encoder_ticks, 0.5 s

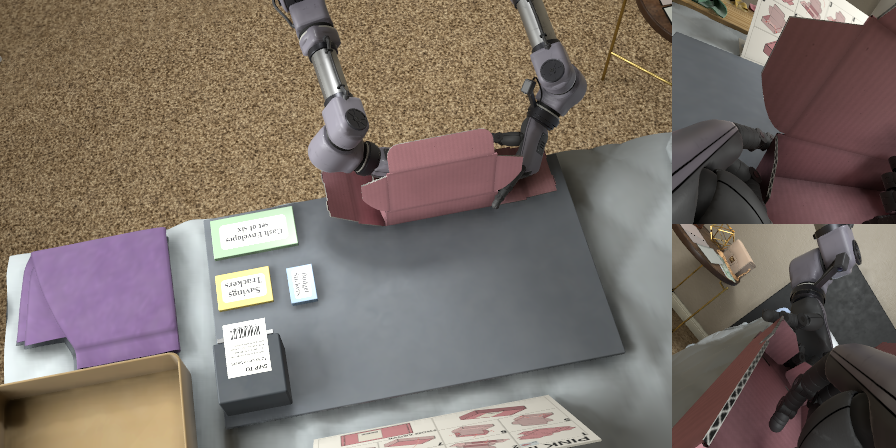R joints 7 -7 76 51 -72 -106, 455 -40 736, 30 30 -90, -2 95 31, 7, tips 16 32 124, 22 64 125, 5 43 74, -11 40 66, -27 38 59. L joints 3 2 74 65 -54 -6, 457 84 746, -12 -86 -49, -99 5 15, 96, tips 12 29 115, 28 -129 112, 5 -43 74, -11 -40 66, -27 -37 59. Torso joints 595. Base. Camera 1310 -291 2216, -49 4 -87, 24 97 -9
2126,1967,2918,2626,1234,838,7,16,32,124,22,64,125,5,43,74,-11,40,66,-27,38,59,2087,2066,2889,2787,1431,1981,96,12,29,115,28,-129,112,5,-43,74,-11,-40,66,-27,-37,59,595,0,0,2048

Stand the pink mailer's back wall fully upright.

2124,1976,2891,2640,1242,823,41,22,-2,125,22,64,126,5,43,74,-11,40,66,-27,38,59,2098,2091,2819,2961,1434,1907,96,14,32,113,29,-125,115,5,-43,74,-11,-40,67,-27,-38,60,593,0,0,2048
